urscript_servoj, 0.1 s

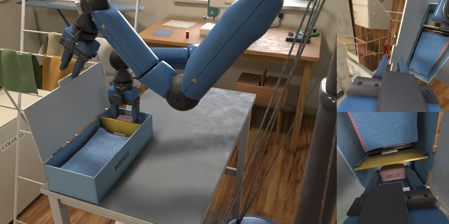R joints -33 34 61 0 -95 -58, 542 85 73, 0 0 -100, 100 1 0, 67. L joints 2 27 111 1 -109 -91, 629 232 304, 50 1 -87, -87 -1 -50, 30. Torso joints 745. Base. Camera -4 1001 679, 34 -81 -48, -92 -38 -1
servoj([-0.5781, 0.5867, 1.0670, -0.0012, -1.6544, -1.0039]) # right
rq_move(72) # right
servoj([0.0345, 0.4777, 1.9400, 0.0097, -1.8946, -1.5912]) # left
rq_move(173) # left
set_torso([0.745])
set_base([0.000, 0.000, 0.0000])

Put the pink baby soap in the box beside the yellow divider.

servoj([-0.5792, 0.5939, 0.9623, -0.0010, -1.5570, -1.0027]) # right
rq_move(88) # right
